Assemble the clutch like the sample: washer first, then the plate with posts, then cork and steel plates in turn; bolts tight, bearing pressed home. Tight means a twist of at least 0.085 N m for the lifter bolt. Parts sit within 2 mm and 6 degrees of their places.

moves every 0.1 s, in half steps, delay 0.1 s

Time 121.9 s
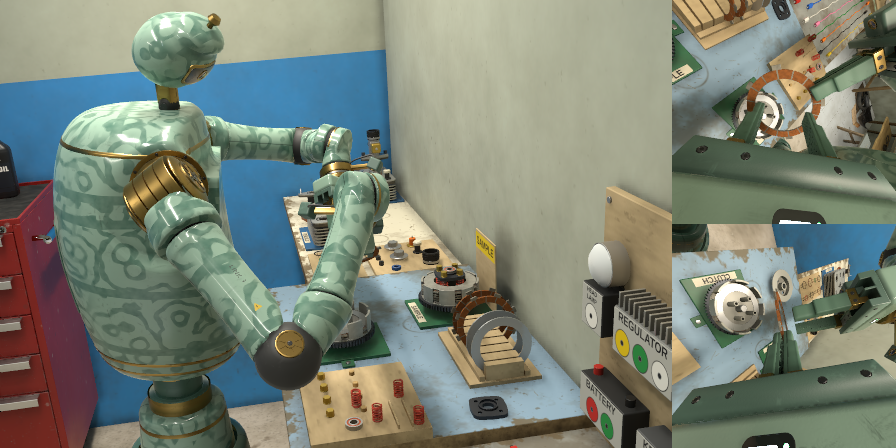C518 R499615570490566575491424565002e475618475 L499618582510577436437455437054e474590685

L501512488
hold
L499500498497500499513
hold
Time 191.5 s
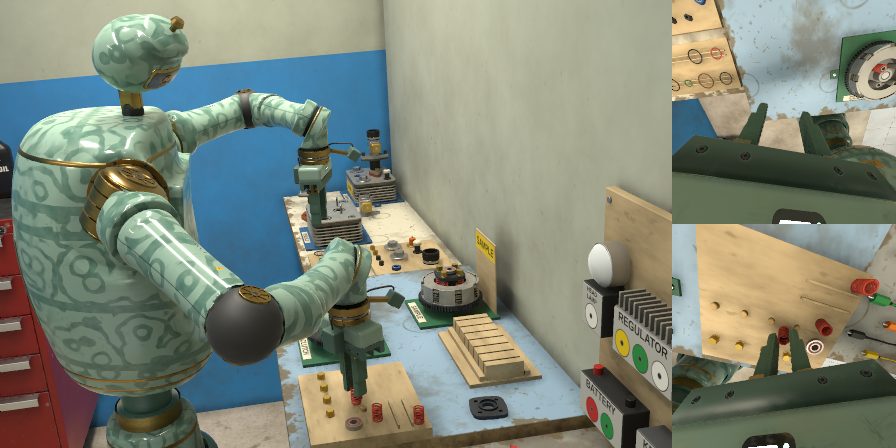C518 R497657514501600498562498421016e466593450 L483620634501600500479501402045e442566693

R485456579500490500500
R482460600501488502500
R479466611501486502500e567504592
R480470613501486502500e560502600
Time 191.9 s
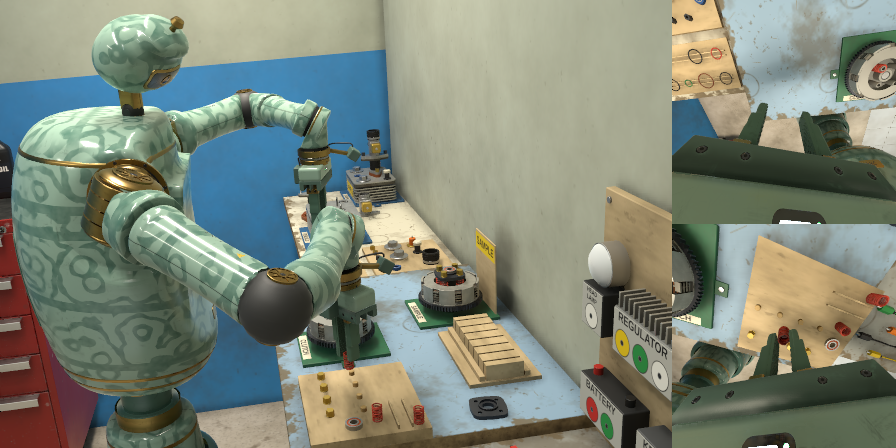C518 R495648530501600499567498425016e477592461 L483620634501600501479501402045e442566693

R478474613500486500500e555496607
R478474613500486500500e546490611
R479478606503486501500
R482482596503486501500
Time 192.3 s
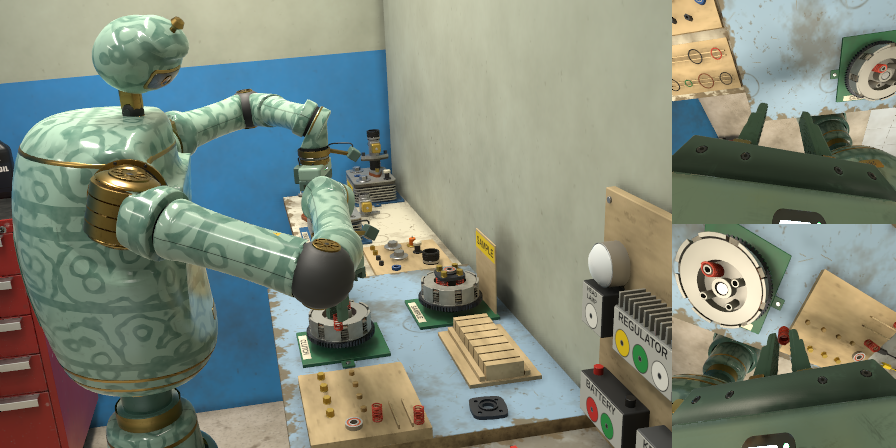C518 R491642555501600498574498433016e490591484 L483620634501600501479501402045e442566693

R487490573502490499500
R492498551502494499500
R494508528
R496512511
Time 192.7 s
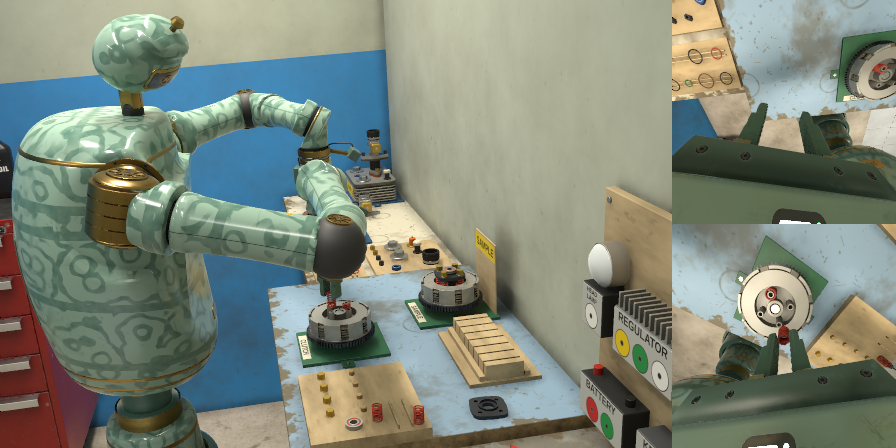C518 R489640572501600498579498439016e494589501 L483620634501600500479501402045e442566693

R500510500
R499506498
hold
hold
